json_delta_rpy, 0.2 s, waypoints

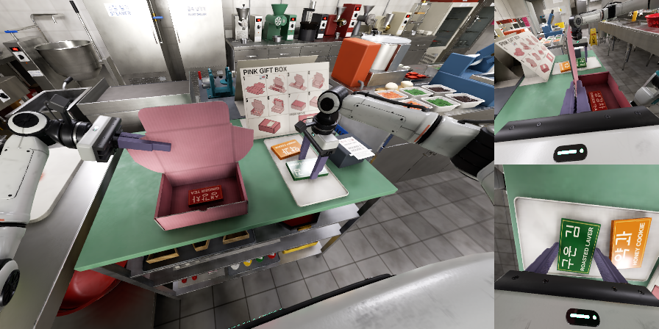R 503 -359 23, 0 0 -100, 100 -7 0, 87. L 556 101 183, -5 -94 -34, -100 5 0, 3. Base. Head -15 46. Camera 148 -21 478, 67 -19 -72, -27 -96 0

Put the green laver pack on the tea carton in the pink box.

{"right": {"position": {"x": -0.2, "y": 0.1, "z": 0.4}, "rotation": {"roll": 0.2, "pitch": 0.3, "yaw": -0.6}, "grip": 0.61}, "left": {"position": {"x": -0.3, "y": 0.3, "z": 0.8}, "rotation": {"roll": 0.1, "pitch": 0.2, "yaw": 0.0}, "grip": 0.00}, "base": {"forward": 0.3, "left": 0.1, "turn_left": 0.0}, "head": {"pan": 0.2, "tilt": -0.2}}
